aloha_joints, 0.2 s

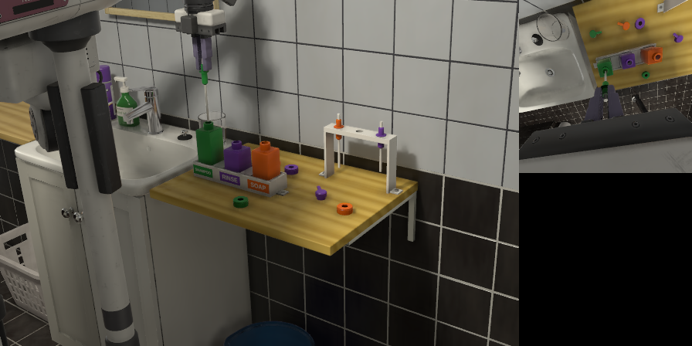R joints -52 108 67 111 64 104 127, 645 -58 984, 0 0 -100, -23 -97 0, 10. Torso joints 502. Base. Camera -685 -855 1363, 82 42 -39, 43 -90 -5
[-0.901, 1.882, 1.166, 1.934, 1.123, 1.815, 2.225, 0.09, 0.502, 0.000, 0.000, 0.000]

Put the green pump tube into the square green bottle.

[-0.910, 1.830, 1.225, 1.993, 1.185, 1.766, 2.210, 0.00, 0.502, 0.000, 0.000, 0.000]
